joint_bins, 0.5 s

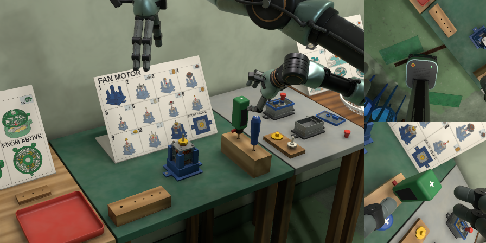R joints -17 26 130 -14 -84 85, 426 -434 258, 54 -50 -68, 9 -76 64, 64, tips 0 -42 141, 12 40 141, -12 40 141. L joints 103 -21 4 6 -108 115, 621 -8 547, -3 1 -100, 5 -100 -1, 126, tips 0 75 145, 12 -74 147, -12 -74 147. Torso joints 909. Base. Camera 287 998 964, 22 -84 -49, -97 -25 1

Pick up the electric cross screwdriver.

119 105 122 91 156 195 130 128 128 128 128 128 128 128 128 128 124 128 136 127 124 128 255 128 128 128 128 128 128 128 128 128 128 128 128 128
